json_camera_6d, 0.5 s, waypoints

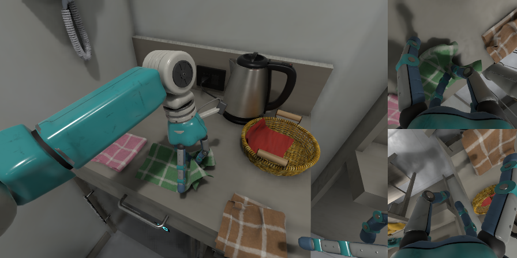R 248 170 254, 3 48 88, 11 -87 47, 18, tips 0 -15 123, 96 0 109, 0 16 123, -96 0 109. L 3 72 434, 21 78 59, 91 6 -41, 0, tips 0 5 124, 75 0 122, 0 -8 123, -82 0 119. Base. Head 13 41. Camera 533, 0 -75 -66
{"right": {"position": [0.248, 0.170, 0.254], "rotation": [-0.993, -0.084, 0.084, 0.114, -0.873, 0.475], "gripper": 0.018, "thumb": [0.000, -0.015, 0.123], "index": [0.096, 0.000, 0.109], "middle": [0.000, 0.016, 0.123], "ring": [-0.096, 0.000, 0.109]}, "left": {"position": [0.003, 0.072, 0.434], "rotation": [0.354, -0.620, 0.700, 0.912, 0.062, -0.406], "gripper": 0.000, "thumb": [0.000, 0.005, 0.124], "index": [0.075, 0.000, 0.122], "middle": [0.000, -0.008, 0.123], "ring": [-0.082, 0.000, 0.119]}, "base": [0.000, 0.000, 0.000], "head": [0.218, 0.721]}

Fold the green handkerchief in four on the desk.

{"right": {"position": [0.248, 0.170, 0.254], "rotation": [-0.993, -0.084, 0.085, 0.114, -0.873, 0.475], "gripper": 0.018, "thumb": [0.000, -0.015, 0.123], "index": [0.096, 0.000, 0.108], "middle": [0.000, 0.016, 0.123], "ring": [-0.096, 0.000, 0.109]}, "left": {"position": [-0.042, 0.057, 0.443], "rotation": [0.354, -0.621, 0.700, 0.841, -0.116, -0.528], "gripper": 0.000, "thumb": [0.000, -0.004, 0.118], "index": [0.076, 0.000, 0.121], "middle": [0.000, 0.002, 0.117], "ring": [-0.085, 0.000, 0.117]}, "base": [0.000, 0.000, 0.000], "head": [0.221, 0.722]}
